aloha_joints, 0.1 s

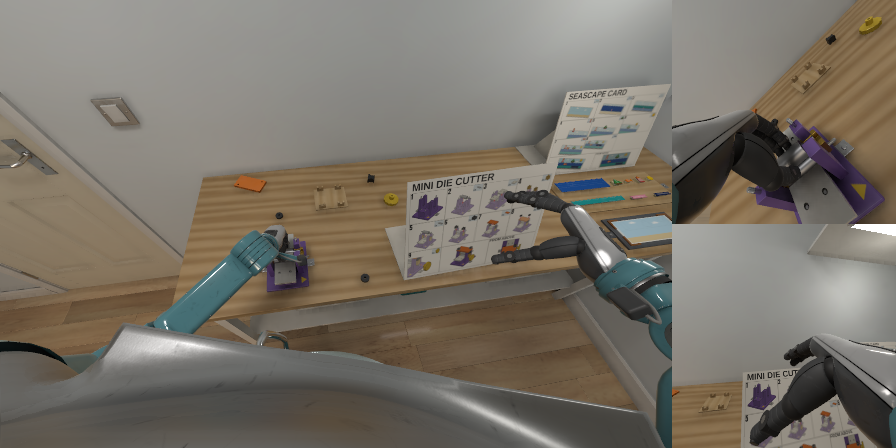R joints -20 24 24 144 56 -56 29, 368 -245 1210, 41 65 -64, 91 -22 35, 96, tips 15 -12 123, 21 106 124, 4 106 125. L joints 1 23 -29 111 -8 -74 51, 395 209 944, 1 -1 -100, -96 -26 0, 20, tips 16 -29 124, 23 -64 125, 6 -64 125. Torso joints 506. Base. Camera 92 11 1552, 57 9 -82, 15 -99 0
[0.016, 0.403, -0.499, 1.940, -0.136, -1.291, 0.894, 0.21, 0.016, -0.029, 0.124, 0.023, -0.064, 0.125, 0.006, -0.064, 0.125, -0.345, 0.418, 0.418, 2.509, 0.979, -0.969, 0.514, 1.00, 0.015, -0.012, 0.123, 0.021, 0.106, 0.124, 0.004, 0.106, 0.125, 0.506, 0.000, 0.000, 0.000]

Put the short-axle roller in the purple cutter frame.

[0.015, 0.401, -0.500, 1.930, -0.140, -1.281, 0.896, 0.05, 0.017, -0.050, 0.117, 0.022, -0.055, 0.122, 0.006, -0.051, 0.120, -0.346, 0.418, 0.418, 2.509, 0.980, -0.968, 0.513, 1.00, 0.015, -0.012, 0.123, 0.021, 0.106, 0.124, 0.004, 0.106, 0.125, 0.506, 0.000, 0.000, 0.000]
